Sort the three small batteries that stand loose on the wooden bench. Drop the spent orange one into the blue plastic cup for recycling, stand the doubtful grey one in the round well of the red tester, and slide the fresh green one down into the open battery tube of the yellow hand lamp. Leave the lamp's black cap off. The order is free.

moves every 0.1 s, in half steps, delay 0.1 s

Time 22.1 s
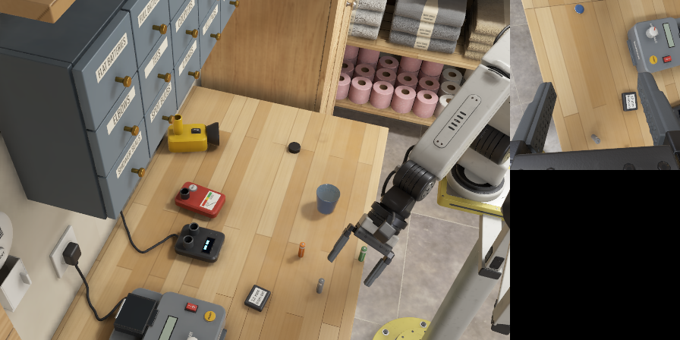C548 R552719388448568449415466541068

hold
R489508497
R473518489500496497500
R462526486499494496500
R459528489497494494500
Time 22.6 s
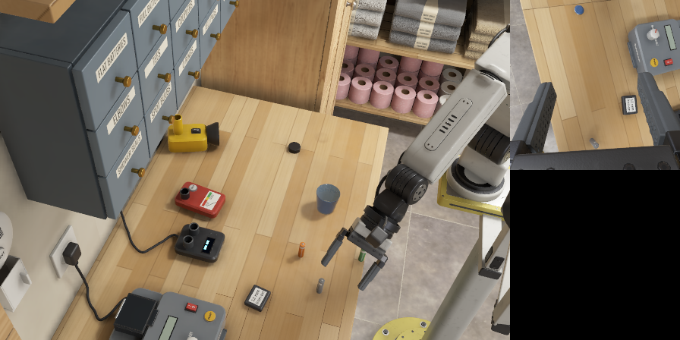C548 R548722386450569448414468540068

R458530490500492494500
R458530490500492494500
R449542499500492492500
R438562510499488487500
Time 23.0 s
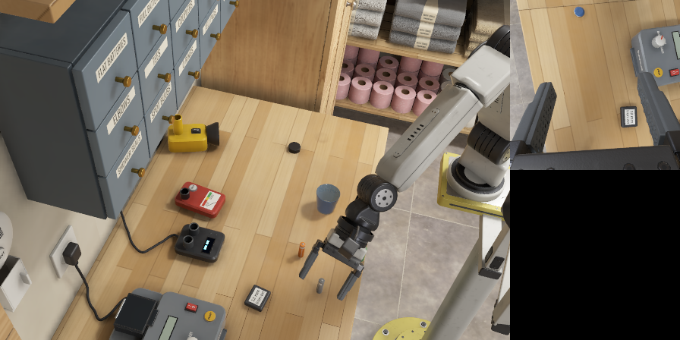C548 R538729385457571445410473535068

R447574534500488486500
R473576562502492484500
R504572579503496483500
R527566587503498483500
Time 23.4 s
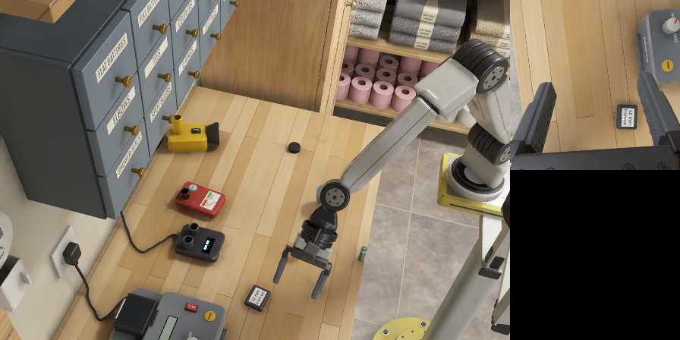C548 R531745396469576443406484529068

R544558587503502483500
R553554585505508485500
R559552582505512485500
R563552581505514487500
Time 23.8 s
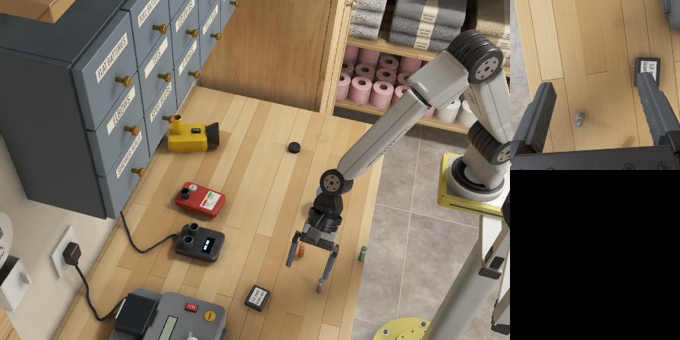C548 R542757415476581446406494533068

R560550572503516489500
R554548559503514492500
R540542542503510494500
R523534525502506496500
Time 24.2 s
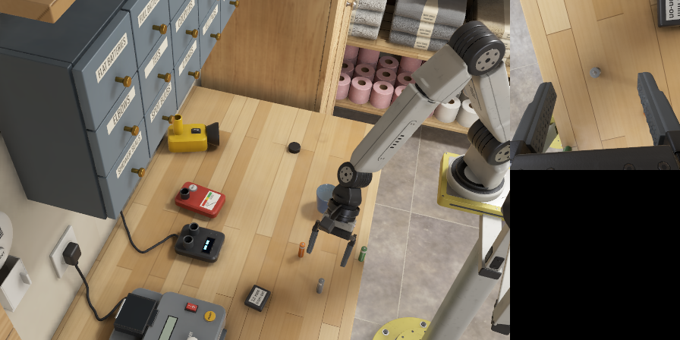C548 R554767428476583450409499542068

R511522512
R504508504501500499500
hold
hold
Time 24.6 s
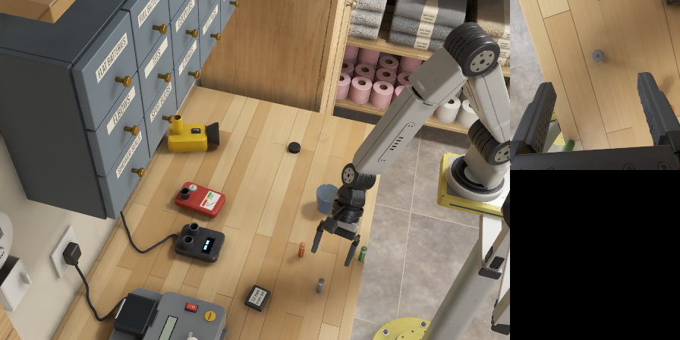C548 R555770429476584451410500543068

R499502499500500500478
R496514493
R493532487
R489550480500502500500
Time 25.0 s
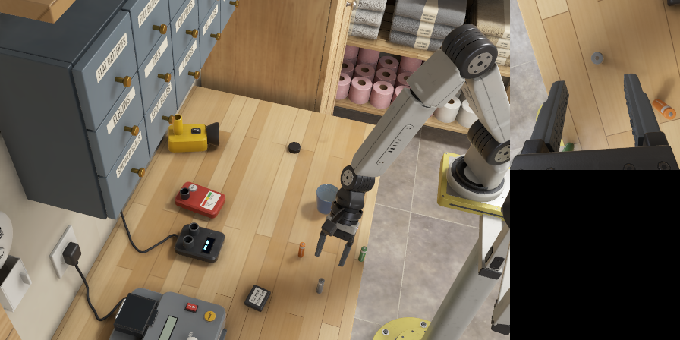C548 R554773428477584451410500543046

R486560477500502500492
R488556478
R489544483500500500490
R493530487
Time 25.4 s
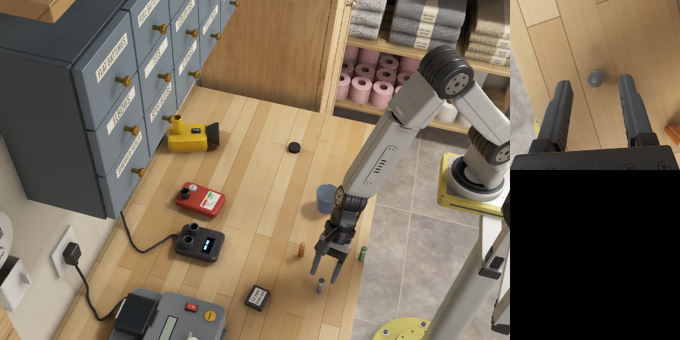C548 R552785423476584451410500544028

R497520491
R499510496
R499502499
hold
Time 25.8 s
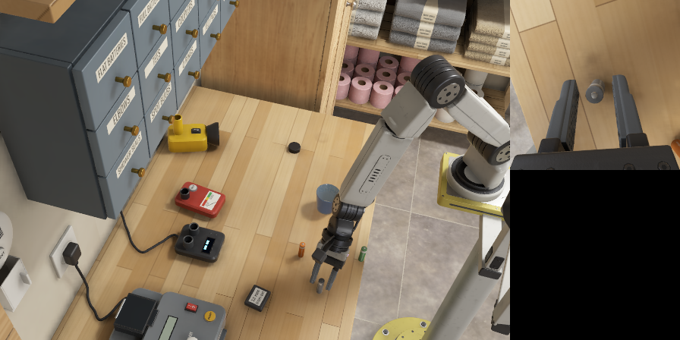C548 R551788422476584451410500544028

R500500500500498500472
hold
R500500500500500500500
hold
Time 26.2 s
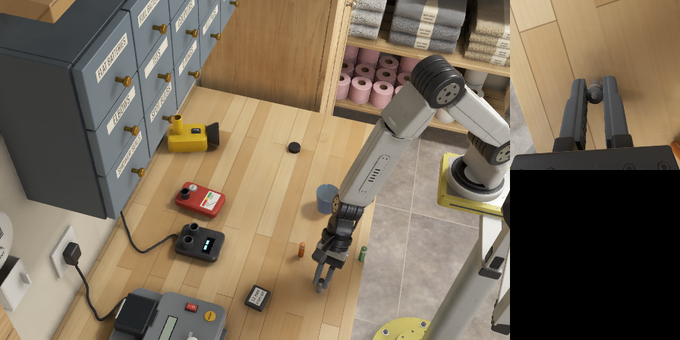C548 R551788422476584451410500544012

hold
hold
R499480501
R494458506500502500500
R478438518500510500500
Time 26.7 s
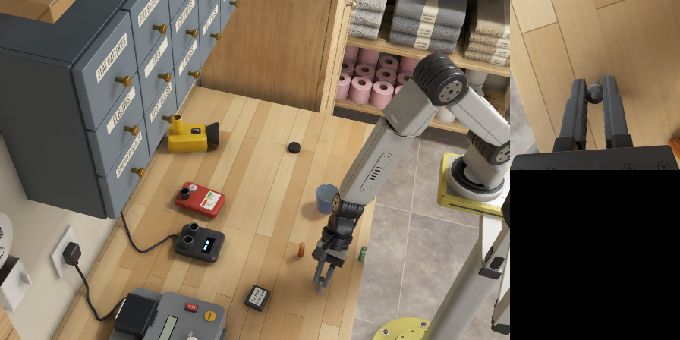C548 R551783423476584451410500544012

R459430536500520500500
R439438552500526500500
R425456563500532500500
R418474570500534500500
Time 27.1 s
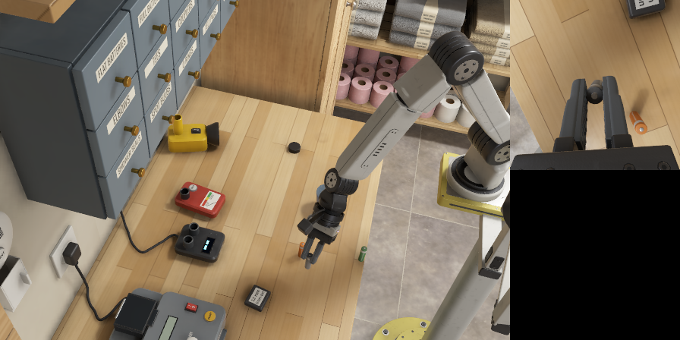C548 R539771433468584456420500560012

R415486573500536500500
R415494573500536500500
R415500573500534500500
R415500573500532500500
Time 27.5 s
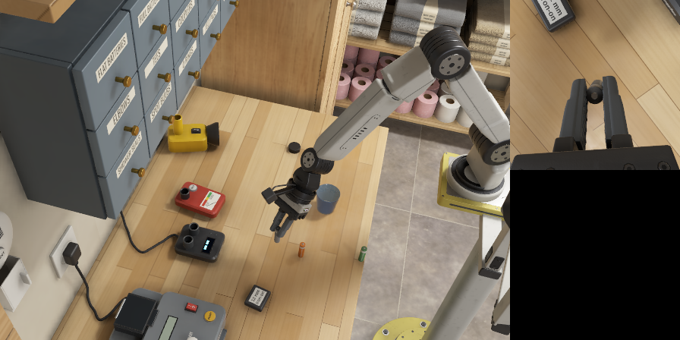C548 R521769449458584466438500578012

R416500571500532500500
R415500573501532501500
R415500573501530501500
R416500571500528500500
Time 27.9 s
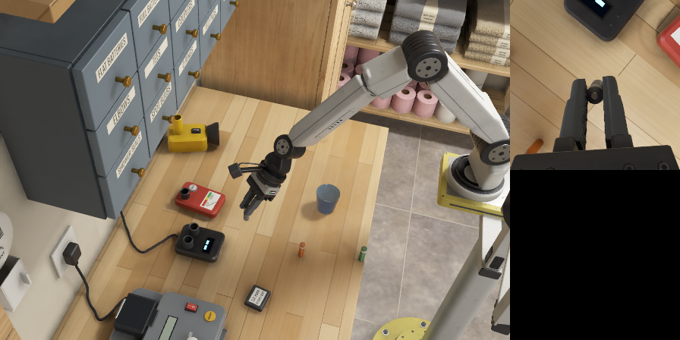C548 R502769465451584477457500590012

R416502571500528500500
R418504573500526500500
R420504570500524500500
R429506562500520500500
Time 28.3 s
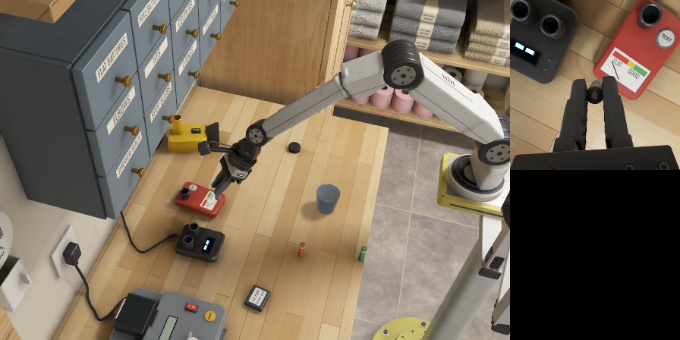C548 R484770480448584486475500597012

R439508552500514500500
R457506539500510500500
R473504523
R487502510
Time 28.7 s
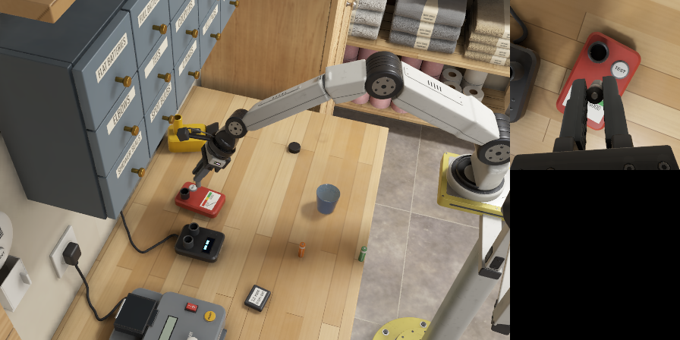C548 R475771489447584490482500598012

hold
R500500500
hold
R497502500
R483506494
R469510491
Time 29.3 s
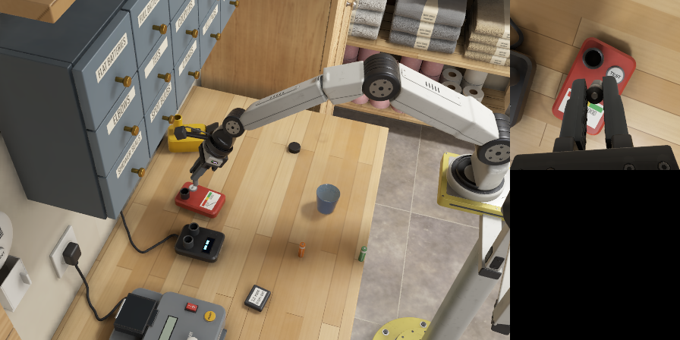C548 R473771489447584490482500598012

R468512489
R475516491
R483520494
R494524497
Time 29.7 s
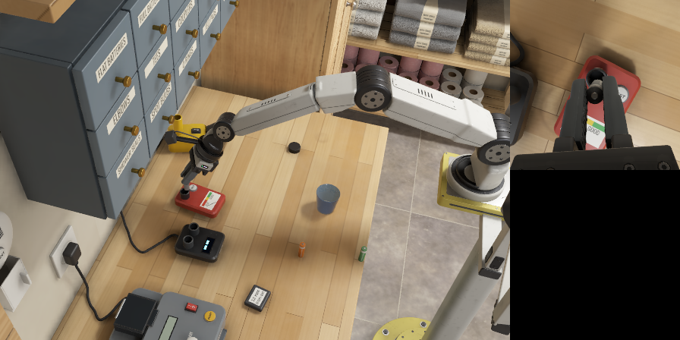C548 R467775487447584490482500598012

R500524500
R500522500
R500514500
R500504500500502500522
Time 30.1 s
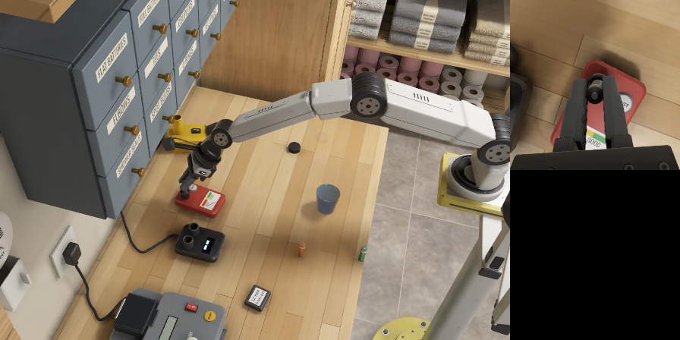C548 R467780487447584490482500598012

hold
R500500500
hold
hold
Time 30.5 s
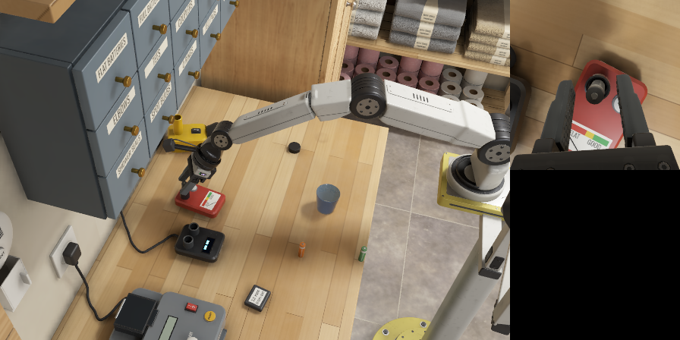C548 R467780487447584491483500599034

hold
hold
hold
R500482500
R506464497500498500512
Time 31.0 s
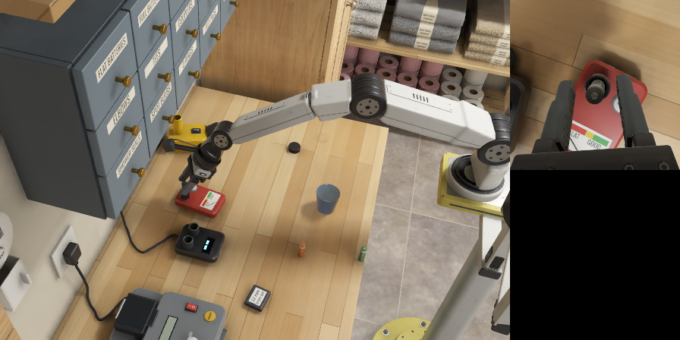C548 R467778487447584491483500599034

R529452487500494500500
R556452475500490500500
R577468465500486500500
R592488460501482499500
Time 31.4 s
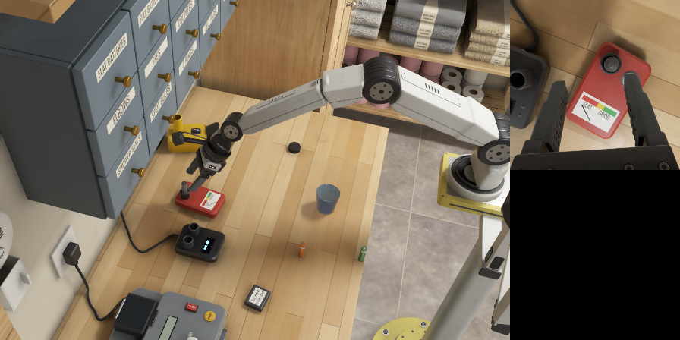C548 R478769482447584487476500597046

R597500457500478497500
R596502456500476497500
R596502456500474497500
R597502457500474497500
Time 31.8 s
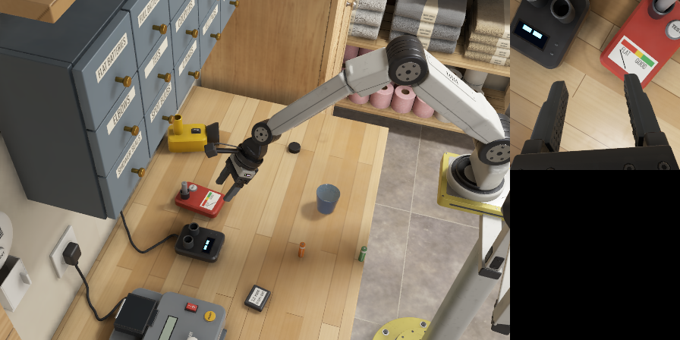C548 R498769473452585479460500592046

R597502457501472499500
R597502457503472497500
R594502457502470496500
R594506457500470497500
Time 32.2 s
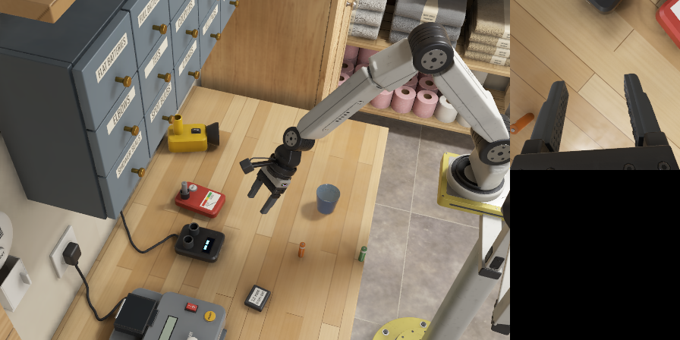C548 R519769464458586471442500582046

R594510457501472499500
R593512459501474499500
R582512464501476499500
R566514471500480500500
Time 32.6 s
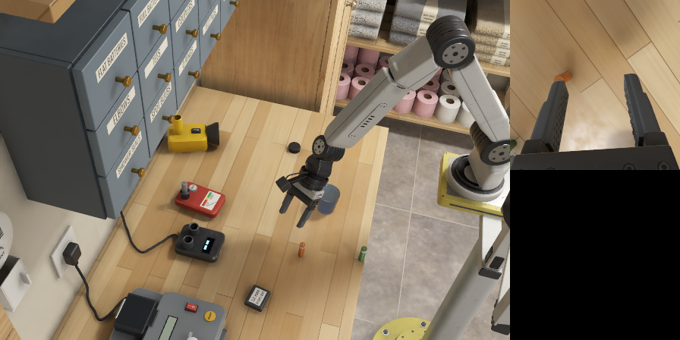C548 R538772455465587464428500569046

R546512479500486500500
R530510488
R514506495499496499500
R504502499
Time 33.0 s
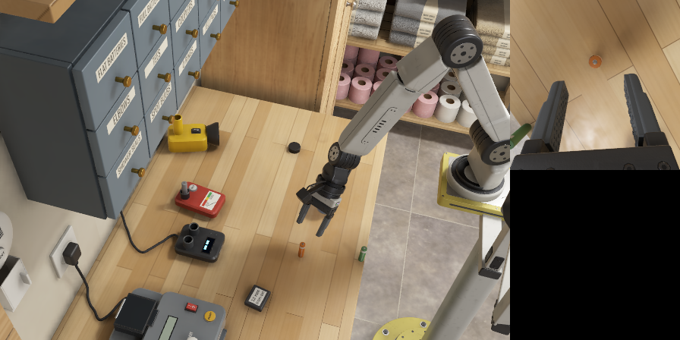C548 R546774452468586461423500564046

R500500500500500500500
hold
hold
R493520496
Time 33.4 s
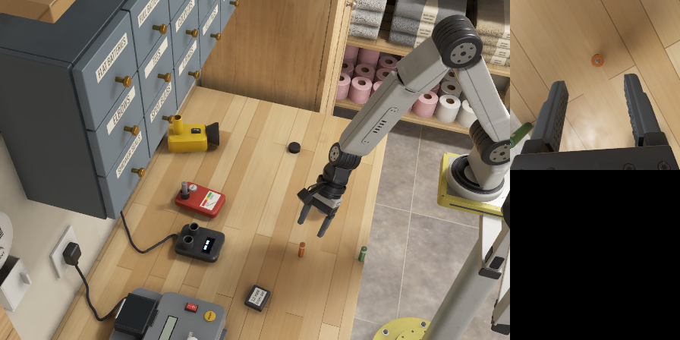C548 R546774451468586461423500564046

R488540490500500500492
R485552484
R483552483500500500483
R488542487
